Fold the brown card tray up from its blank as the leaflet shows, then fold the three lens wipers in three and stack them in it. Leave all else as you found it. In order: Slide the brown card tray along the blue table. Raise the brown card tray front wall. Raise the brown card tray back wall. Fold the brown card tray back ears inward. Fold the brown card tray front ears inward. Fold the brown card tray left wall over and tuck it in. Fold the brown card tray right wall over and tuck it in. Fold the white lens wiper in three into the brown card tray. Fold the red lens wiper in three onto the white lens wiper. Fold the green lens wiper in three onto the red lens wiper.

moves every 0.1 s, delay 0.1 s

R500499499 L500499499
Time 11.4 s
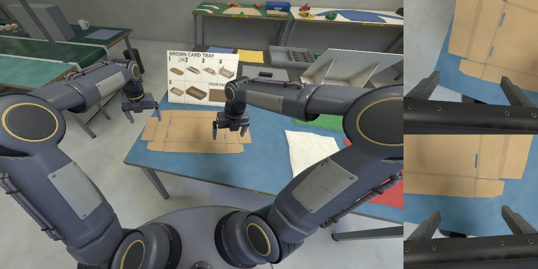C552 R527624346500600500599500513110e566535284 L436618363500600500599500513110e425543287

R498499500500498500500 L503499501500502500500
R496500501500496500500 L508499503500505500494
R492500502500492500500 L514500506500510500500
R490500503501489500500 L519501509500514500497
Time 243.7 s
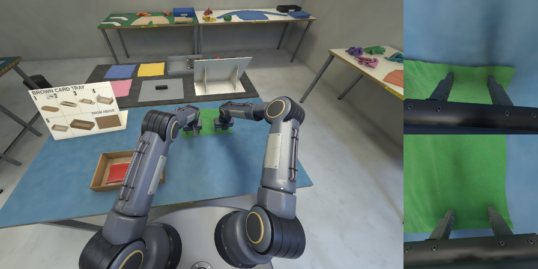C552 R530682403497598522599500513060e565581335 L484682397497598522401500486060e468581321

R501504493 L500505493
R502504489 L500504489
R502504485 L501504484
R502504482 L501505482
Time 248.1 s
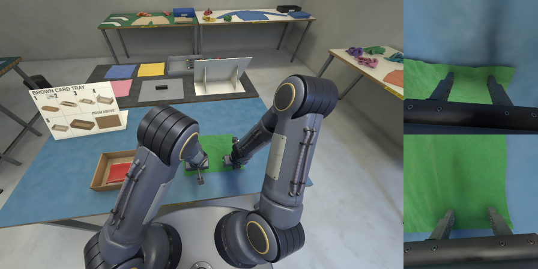C552 R538682341497598521599500513060e554549314 L492682335497598522401500486060e484553292

R501495498e492495495 L499492497
R500488499e500491489 L500484499499500499500
R499481500500500500496e517490485 L499479500498500500497
R498478498498500499500e532492483 L498481505498500500500
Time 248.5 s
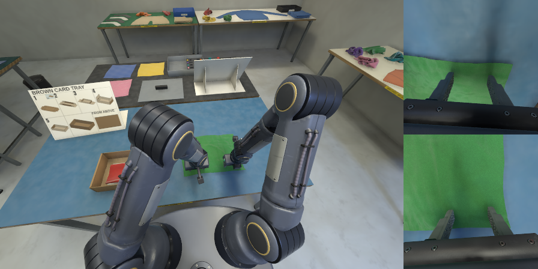C552 R538679340497598521599500513060e552547312 L492678334498598520401500486060e481551291

R497478498496500499491e534495484 L498485512498501500500
R494481497494500499500e524497488 L497488520498500499496
R490484497494500500496 L496489525498500499497
R485490496494499500500 L495491529498500500500
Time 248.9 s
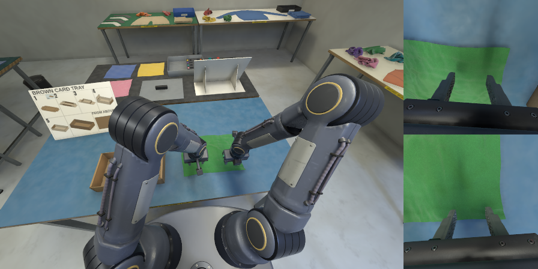C552 R537671340499599515599499513047e564544305 L491672340498599517401500486054e474548291

R481495495495500499497 L495493531497500500500
R478498495495500499500 L496496531
R477499495496500499500 L496497529498500499496e493512517
R478499496496500500500 L498498527498500499500
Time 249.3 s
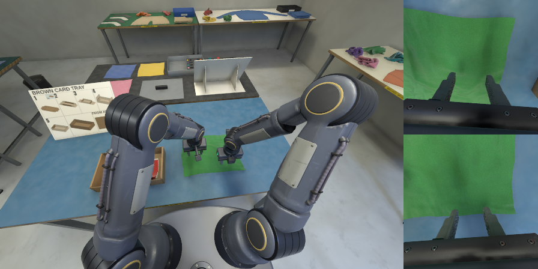C552 R529669338499600507599500513044e564545306 L489669353498599514401500486050e468551298

R478500496497500500500 L499499527497500500500
R479501497498500500500 L499500527497500500500
R478502496498500500500 L499500527497500499496
R478502496498500500500 L500500526498500499500
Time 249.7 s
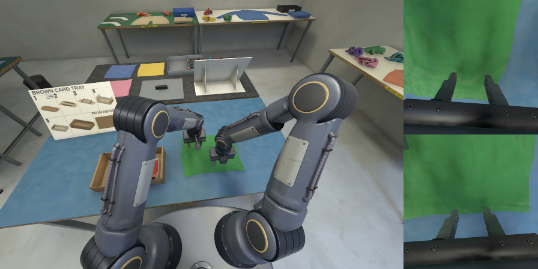C552 R520669337500600503599500513044e559546309 L489669364499600509401500487046e466557305

R479502497498500500500 L501500526498500500500
R479502496498500500500 L503500525497500500500
R480503497498500500500 L505500524497500499500
R480505497 L507502524497500499500
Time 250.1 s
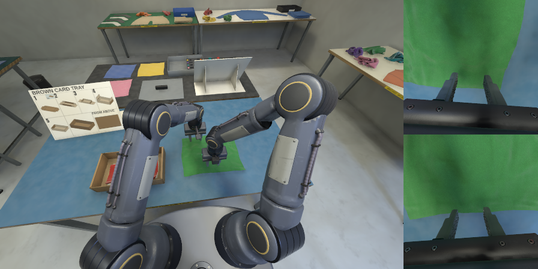C552 R512670335500600500599500513044e554548313 L489669375499600505401500487046e465564312

R481506496 L510505525496500499497
R483507496 L509508519497500500497
R485507497500500500500 L507510512498500500497
R489506498 L505510505
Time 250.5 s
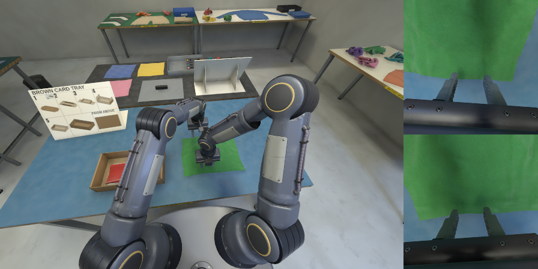C552 R504673334500600499599500513044e547550315 L493672384500600500401500487045e467576319

R492504498 L503510502
R496503498 L501506500
hold
L500500499
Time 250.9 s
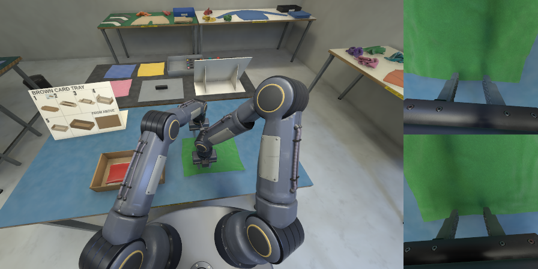C552 R502675334500600499599500513044e544552317 L494675385500600499401500487043e468581321

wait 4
R500500500
hold
hold
hold
R500504498 L500503499
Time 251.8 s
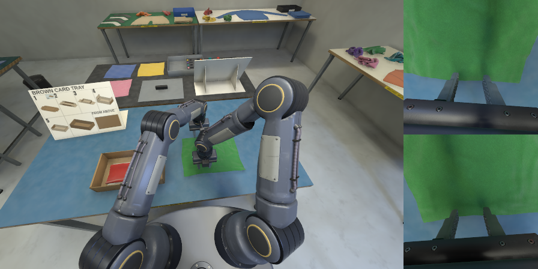C552 R502675334500600499599500513044e544552317 L494675385500600499401500487043e468581321

R500508498 L500507499
R499511498 L500510498
R499510499 L500509499
R499510499e496507507 L500509499
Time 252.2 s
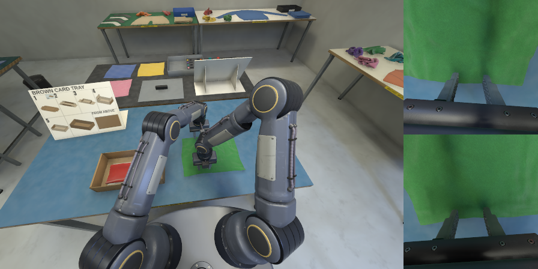C552 R502678334500600499599500513044e542554319 L494678385500600499401500487043e468582321

R499509499501499500500e496507507 L500509499
R500506498
R500502498
hold
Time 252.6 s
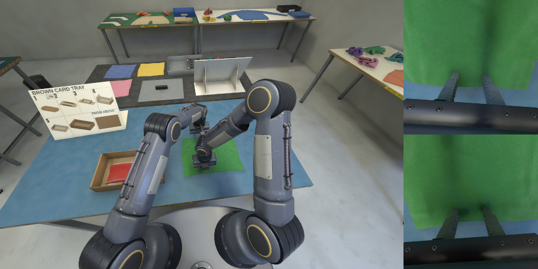C552 R502682333500600500599500514044e540556321 L495682385500600499401500487043e469585322

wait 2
R500500499 L499501499
R500501499 L499502499
R500502499 L500503499
R500502499 L500503499
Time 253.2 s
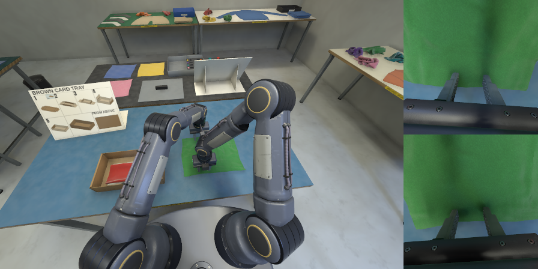C552 R502682334500600500599500514044e540556321 L494682385500600499401500487043e469585322

R500502499 L500503499
R500502500 L500504499
R499502500
R499503500500501500494 L500503499500500500496
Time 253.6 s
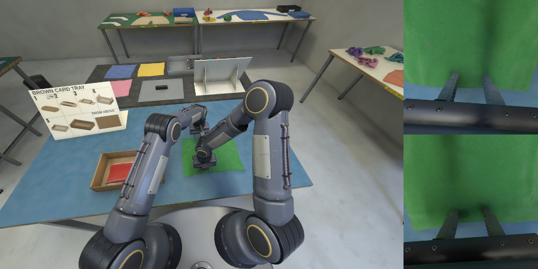C552 R502683334500600500599500514044e539557322 L495683386500600500401500487043e469585323

hold
R500502500500500500500
hold
R500501499500500500495 L499503498500500500494
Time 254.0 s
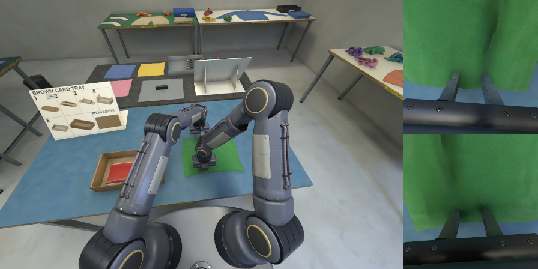C552 R501683334500600500599500514039e539557322 L495683386500600500401500487039e469586323

hold
R500501499500500500494 L499502498500500500495
hold
R500502499500500500495 L500502498500500500495
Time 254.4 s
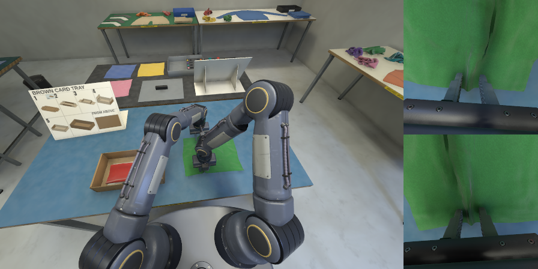C552 R501683334500600500599500514029e539557322 L494683386500600500401500487029e469585322

L500503498
R500501499501500500495 L500503498500500500494
hold
R500502499500500500494 L499502498499500500495
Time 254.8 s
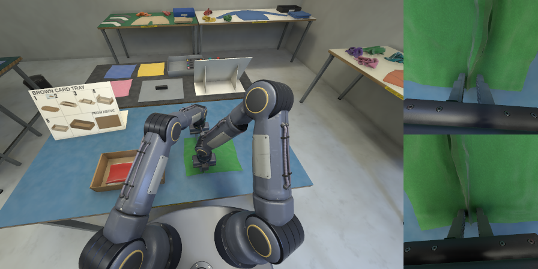C552 R501683334500600500599500514019e539557322 L495683386500600501401500487019e469585322

hold
R501502499500500500496 L500503499500500500495
L500503499500500500500
R500501499500500500496 L500503498500500500497
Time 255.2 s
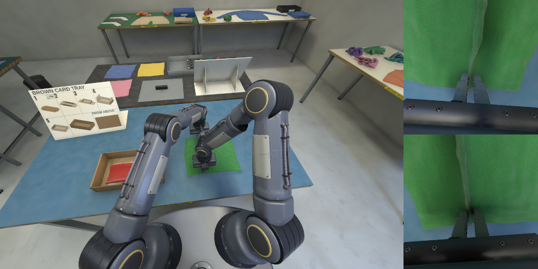C552 R501683334500600500599500514011e539557322 L494683386500600500401500487010e469585322

hold
R500502499500500499495 L499502498
hold
hold
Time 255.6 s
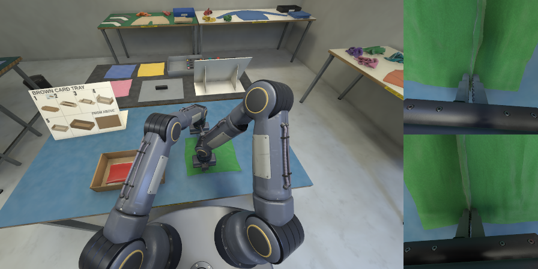C552 R501683334500600500599500514002e539557322 L495683386500600501401500487005e469585322

L499503498
hold
hold
hold
hold
R501501499
hold
R501502499
L499502498
hold
L499503498
hold
hold
hold
hold
hold
hold
hold
hold
hold
hold
hold
R501501499
hold
R501502499
L499502498
hold
L499503498
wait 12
R501501499
hold
R501502499
hold
L499502498
hold
L499503498
hold
hold
hold
hold
hold
hold
hold
hold
hold
L500499499500500500500
hold
L500500499500500500495
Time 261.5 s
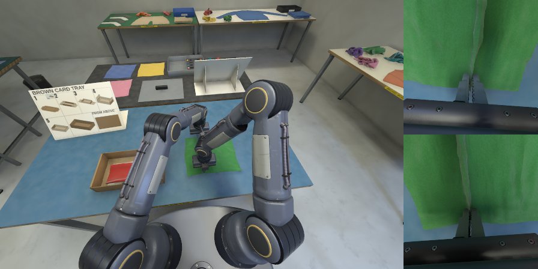C552 R501683334500600500599500514002e539557322 L495683386500600501401500487004e469585322

hold
L500499499500500500509
hold
hold
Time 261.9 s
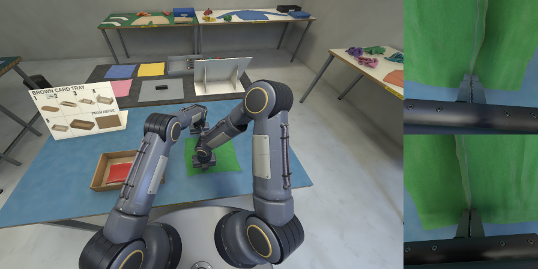C552 R501683334500600500599500514002e539557322 L495683385500600500401500487002e469585322

hold
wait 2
L499500499500500500494
L499500499500500500494
L500500499500500500494
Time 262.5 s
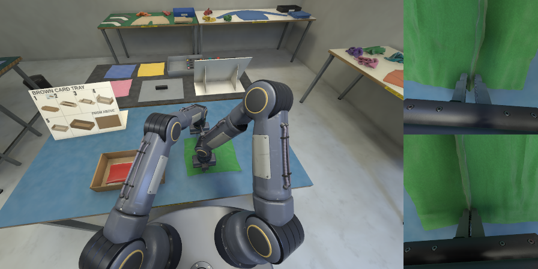C552 R501683334500600500599500514002e539557322 L495683385500600500401500487013e469585322

L500500499500500500494
hold
hold
hold
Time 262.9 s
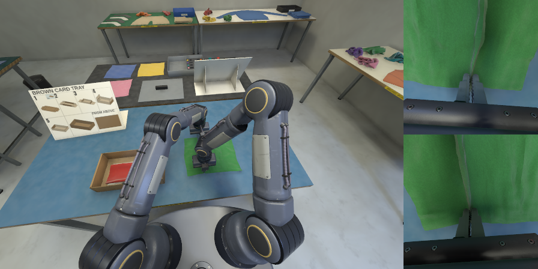C552 R501683334500600500599500514002e539557322 L495683385500600500401500487002e469585322

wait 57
R501498499 L499497499
R501493499 L499494499
R500486499 L499488499
R500482499500501501500 L500483498499500500500
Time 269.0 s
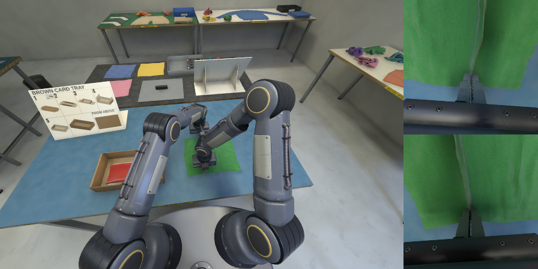C552 R502681334501600500599499514002e540556321 L494681385500600500401500487002e468584322

R500480499 L500480498
R500480500 L500480499
R501480500 L500481499
R501480500 L501480499
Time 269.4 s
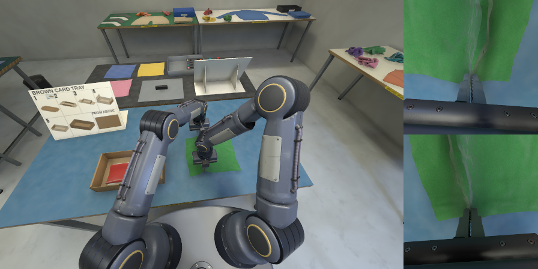C552 R502673334500600500599500513002e544552317 L494674385500600499401500487002e468580321

R502481499 L502480499
R503481499 L503481499
R504481499 L504481500
R505481499 L505481500
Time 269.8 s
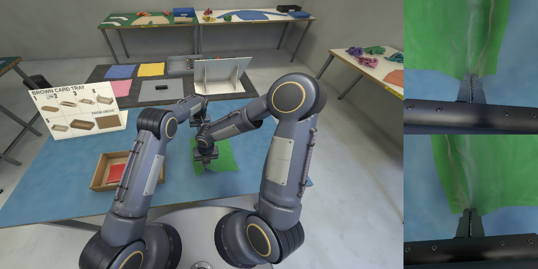C552 R503665334500600500599500513002e549548313 L496666385500600499401500487002e467577319

R505484499 L504484499
R503489499 L503489499
R501494500 L502494499
R500497500
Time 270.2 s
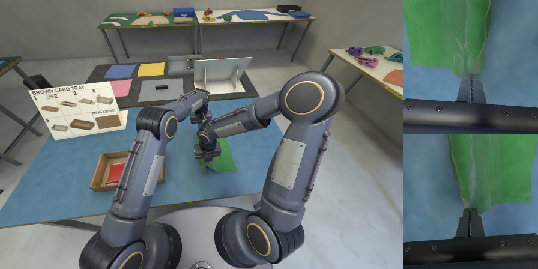C552 R505660334500600500599500513002e553545309 L497660385500600499401500487002e468575318

hold
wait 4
R501495499 L501493500
R503489499501499500500 L504486500501499500500
R506481499 L507477500
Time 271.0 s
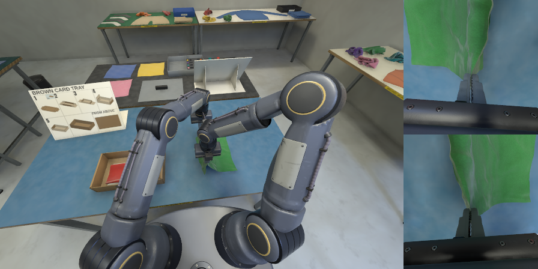C552 R505659334500600500599500513002e554545308 L498660385500600499401500487002e468575318

R507475499 L508473499
R507472499 L507471499
R505471499 L505472498
R503472498 L502472498
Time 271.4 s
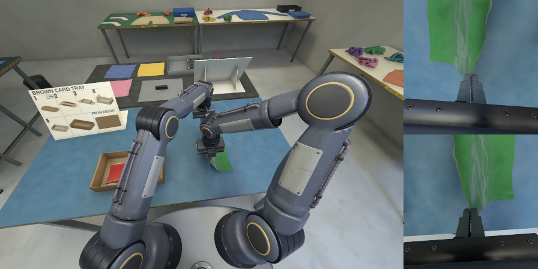C552 R508650334500600501599500514002e559541301 L501649386500600500401500486002e469572316

R501471498 L500471498
R501471496 L499471496
R500470496499499500500 L499470495500499500500
R501470495500498499500 L498469494500498500500
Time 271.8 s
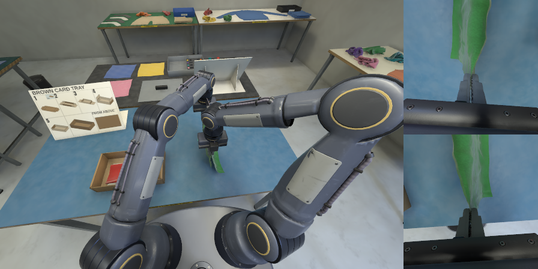C552 R509638334500600501599500514002e562538293 L501638385500600500401500486002e469569314

R502470494500497499500 L497469494500497500500
R502470493500497500500 L497470493500497500500
R502472494500497500500 L497472492500497500500e502491493
R502475494500497500500 L496474492500497500500
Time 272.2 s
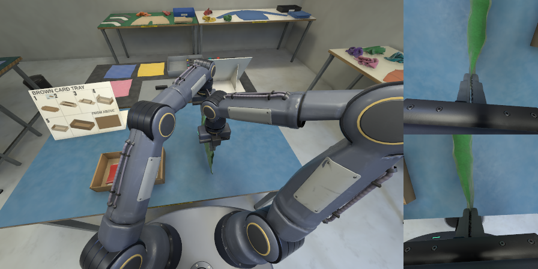C552 R510626332500600500598500517002e566536286 L501625383500600500402500482002e468565311

R501476494500496500500 L494475493500496500500
R500476494500495499500 L491477492500495500500
R498477493500493498500 L487477491500494499500
R496478493500492498500 L482477489500492498500
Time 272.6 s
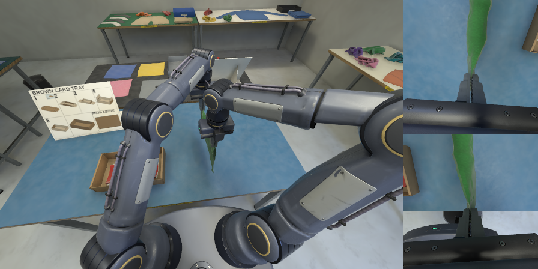C552 R510616330500600501597500523002e568535281 L498615380500600500403500477002e467560308

R495479493500491498500 L479478488501491498500
R493480493501490498500 L476481487501490498500
R492483493501490498500 L475484487501490498500
R492488495501490498500 L475488487500490498500
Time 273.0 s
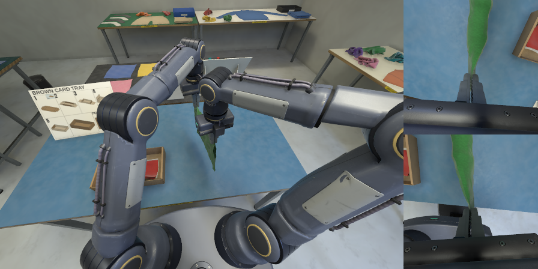C552 R509607327503600501594497535002e568534279 L491607376503600501406503465002e460552302

R492493496501490498500 L477491488501490499500
R492495496501490498500 L476494488501490499500
R492496495500490499500 L476496487501490499500
R491497496500490499500 L475497487500490499500
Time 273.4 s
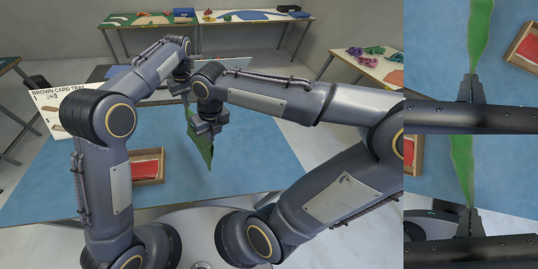C552 R506603326505600503588494548002e567534280 L481603371505600503412506452002e453545295

R490498497501490499500 L475497487500490499500
R489498498501490499500 L474497487500490499500
R489498498501490500500 L474498487501490500500
R489498498500489500500 L474498486501489500500e489490482
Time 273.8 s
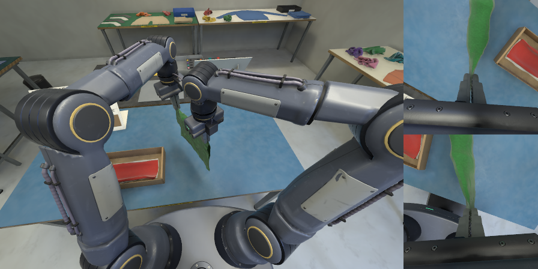C552 R502602325506600505580492560002e565534282 L471602366506600504420507440002e446540288

R488498498501489500500 L474498486500489500500e490491482
R487498499501489499500e494503512 L474498485500490499500e488493483
R487498499501490499500 L473499486501490499500
R487499500500490499500 L474498485501490500500
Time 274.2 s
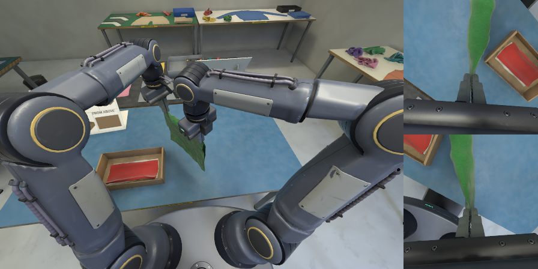C552 R497602324506600507569491571002e563535286 L460602361506600506431508429002e441536281

R486499499501490500500 L474498485500489500500
R486499499501489500500 L475498484500489500500
R486499499501490500500 L475499485501490500500
R485500500501490499500 L475499484501490500500
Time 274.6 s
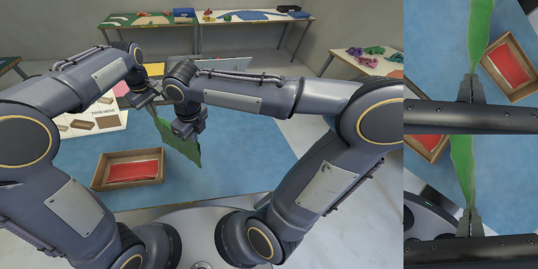C552 R491601325505600508558490581002e560535289 L449601355506600508442509419002e436534273

R485500500501490499500 L475499484501490499500
R485499500501490499500 L477499483501490499500
R485499499501489500500 L477499483501490500500
R485500499502489500500 L477500482501490500500
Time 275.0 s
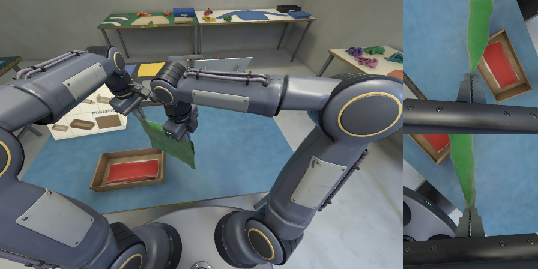C552 R485601325506599510546489588002e555536293 L439601349505599510455511412002e430533265

R485500499502489500500 L477500482501489500500
R484500499502490499500 L477500482502489499500
R483500500502489499500 L477499482502489500500
R483500500502489500500 L478500481502490500500
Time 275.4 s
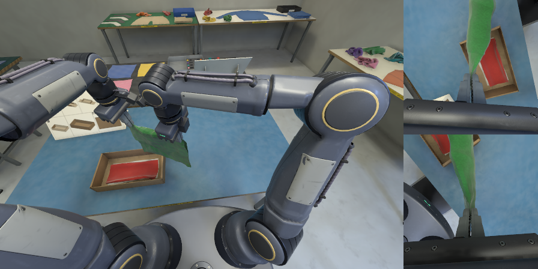C552 R478601325504599513532486594002e551537296 L429602342504599513469514406002e425532256

R483500499502490500500 L478500481501490500500
R482500499502490500500 L478500481501490500500
R481500499501490500500 L478500482501490500500
R480501499501491500500 L478500482501491500500
